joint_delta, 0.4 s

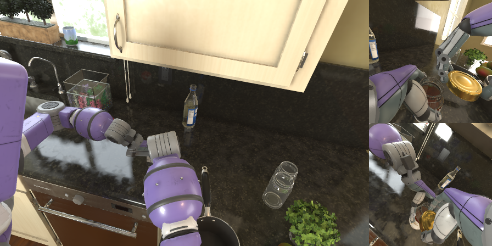R joints 133 28 -82 97 -89 67 -160, 524 40 160, 0 1 -100, 60 80 1, 51, tips 14 13 124, 21 78 125, 4 81 125, -13 74 121. L joints 105 57 -73 117 -119 46 -94, 555 75 80, 5 -69 -72, -100 -8 0, 60, tips 14 -8 124, 21 -81 125, 4 -84 125, -13 -83 122. Torso joints 370. Camera 289 -379 726, 46 64 -62, 84 -53 9

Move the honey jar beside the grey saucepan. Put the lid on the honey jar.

R498527498471504508472485t502532492i499481496m500487497r500497499 L508398468423578456372485t501467494i500518497m501511498r500505500 T499
